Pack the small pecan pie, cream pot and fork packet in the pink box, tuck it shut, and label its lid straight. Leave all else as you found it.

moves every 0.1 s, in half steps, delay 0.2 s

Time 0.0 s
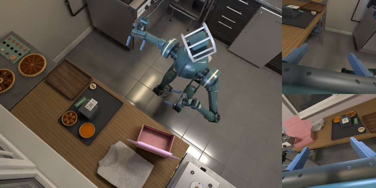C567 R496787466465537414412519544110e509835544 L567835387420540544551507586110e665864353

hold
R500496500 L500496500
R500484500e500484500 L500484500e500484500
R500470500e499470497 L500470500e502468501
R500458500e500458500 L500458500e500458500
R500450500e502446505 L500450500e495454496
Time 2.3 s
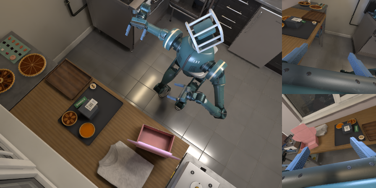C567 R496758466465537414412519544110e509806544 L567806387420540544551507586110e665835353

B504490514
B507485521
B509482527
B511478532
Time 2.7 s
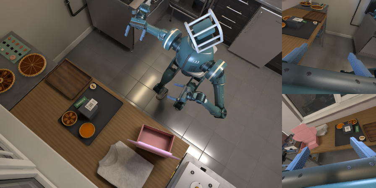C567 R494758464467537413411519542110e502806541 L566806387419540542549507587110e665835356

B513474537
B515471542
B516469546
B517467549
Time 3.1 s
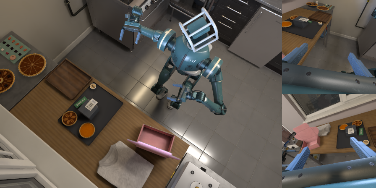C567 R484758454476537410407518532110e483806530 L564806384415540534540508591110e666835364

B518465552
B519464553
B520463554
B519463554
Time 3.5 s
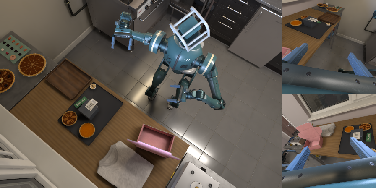C567 R472758437490537408403519518110e459806512 L561806380411540520525507596110e665835376

B519464554
B518465552
B517467549
B516469546
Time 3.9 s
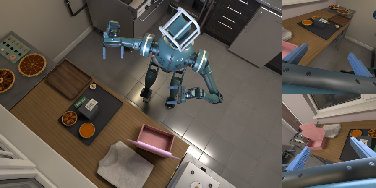C567 R462758417505537407402519502110e437806489 L559806376409540506509508599110e662835389

B515471542
B513474537
B511478532
B509482527
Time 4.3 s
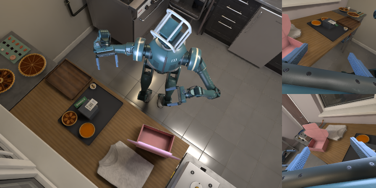C567 R455758399518537409402519489110e422806469 L558806371409540493496507600110e658835398

B507486521
B504491514
B502495507
hold
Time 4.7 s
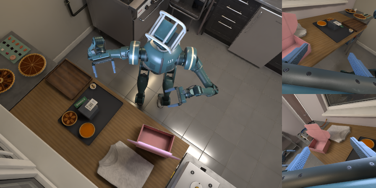C567 R453758389524537411404519481110e416806458 L557806369410541486488507599110e656835402

hold
hold
R489514496502498507460
R474530491505496517460
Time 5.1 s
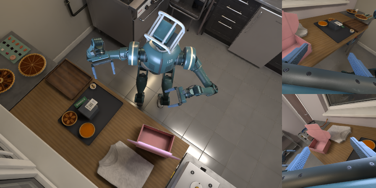C567 R453758388525537411404519481110e415806457 L557806369410540486488507599110e656835402

R457544485507494524460
R447554481509492529460
R442562479509492533460
R442562479509492535460
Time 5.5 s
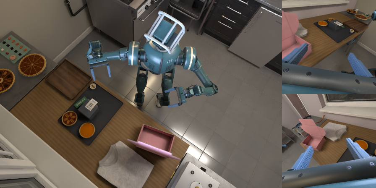C567 R445767385522545414403504477081e416812454 L557806369410540486488507599110e655835402

R442562479509490535460
R440562479511490536460
R439562480511492534500
R439562480509492535500
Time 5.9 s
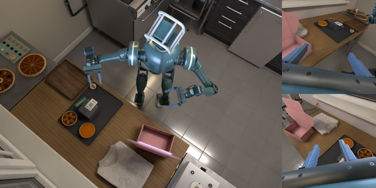C567 R432781380515556419407481469045e418819453 L557806369410540486488507599110e655835402

R440562479509492535500
R440560479509492535500
R439560480509492535500
R437560480511492536500
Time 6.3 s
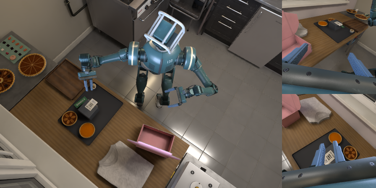C567 R419794376505564424417461462023e420824454 L557806369410540486488507599110e655835402

R437562480511490534500
R438562478511490534500
R435564479514490533500
R433566478519490530500
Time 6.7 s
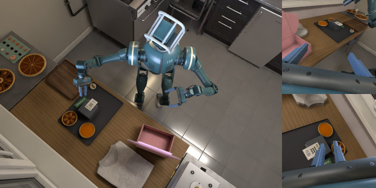C567 R405807371493570429432445452023e420827457 L557806369410540486488507599110e655835402

R431570480522490527500
R429572479523490525500
R431572478525490524500
R433574480526490522500
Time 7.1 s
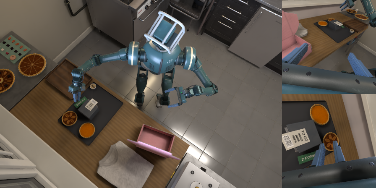C567 R390823367483578440448441438023e419822459 L557806369410540486488507599110e655835402

R444576484522492516500
R459582490515494512500e501502485
R479584495
R493584495
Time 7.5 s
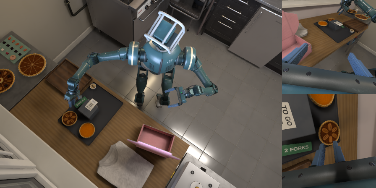C567 R378840363476585452460447426023e417816456 L557806369410540486488507599110e655835402

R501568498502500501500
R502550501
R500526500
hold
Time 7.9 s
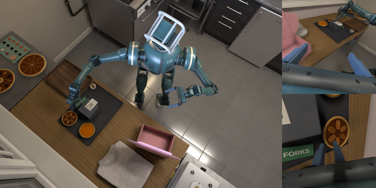C567 R377855363476585454461448424023e419822457 L557806369410540486488507599110e655835402

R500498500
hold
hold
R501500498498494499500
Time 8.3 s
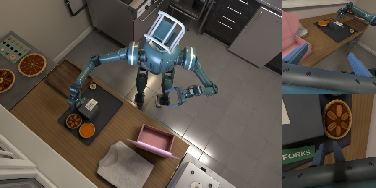C567 R377856363475585453461447425023e419822457 L557806369410540486488507599110e655835402

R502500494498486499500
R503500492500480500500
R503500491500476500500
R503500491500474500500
